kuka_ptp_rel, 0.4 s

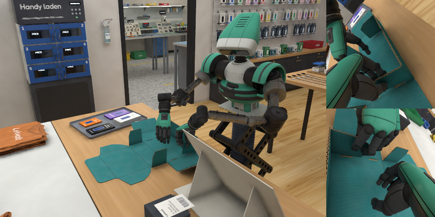R joints 57 14 -42 83 49 -75 -11, 585 12 53, 1 1 -100, 61 79 1, 31, tips 15 25 124, 21 69 125, 4 71 125, -12 68 122, -28 70 109. L joints 68 41 -57 84 95 -74 -59, 550 127 61, 9 -1 -100, 1 100 -1, 0, tips 16 -40 123, 26 -51 124, 4 -54 125, -11 -45 120, -28 -51 109. Torso joints 223. Base. Camera 1304 1066 706, -52 -78 -35, -83 56 -2

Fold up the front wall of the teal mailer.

R: PTP_REL {A1 0.72, A2 -2.02, A3 -1.17, A4 11.85, A5 -17.53, A6 -12.77, A7 31.97}
R: GRIP(6.1)
R: SET_thumb({thumb_x 1.3, thumb_y 9.6, thumb_z -2.5})
R: SET_index({index_x 0.0, index_y -5.5, index_z -0.2})
R: SET_middle({middle_x 0.0, middle_y -3.6, middle_z -0.1})
L: PTP_REL {A1 -0.08, A2 -0.02, A3 0.07, A4 -0.03, A5 0.14, A6 -0.02, A7 -0.07}
